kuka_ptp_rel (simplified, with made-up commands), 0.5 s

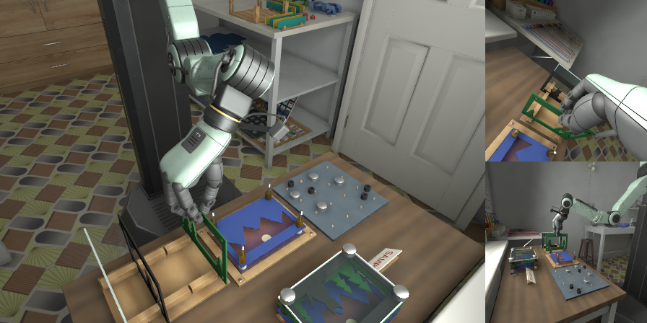R joints 10 32 80 -37 -101 68, 672 -220 870, 0 0 -100, 3 -100 0, 0, tips 20 46 148, 30 62 150, 9 62 149, -13 52 67. Torso joints 614. Base. Camera 1057 -388 1304, -65 45 -61, 57 82 1

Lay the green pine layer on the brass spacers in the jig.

PTP_REL {A1 -0.05, A2 0.38, A3 1.18, A4 -0.21, A5 -1.27, A6 -0.93}
